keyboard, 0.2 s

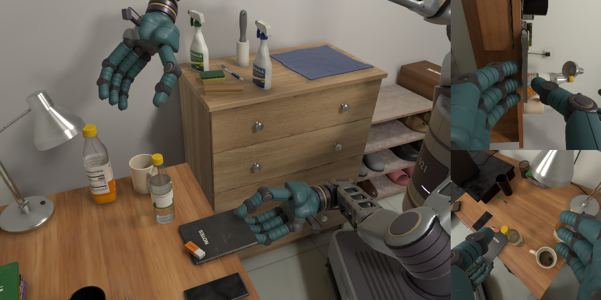R -238 429 888, -24 67 -71, -86 19 47, 129, tips 0 -80 232, 37 77 234, 0 77 234, -37 77 234. L 45 760 771, -93 -4 -37, 4 -100 2, 20, tips 0 25 232, 37 -25 234, 0 -24 234, -37 -24 234. Camera 767, 0 56 83, 100 1 0

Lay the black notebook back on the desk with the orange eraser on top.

L> d20 r12 w5 i2 l5 z33 thumb 0 11 0 index 0 -12 0 middle 0 -12 0 ring 0 -12 0
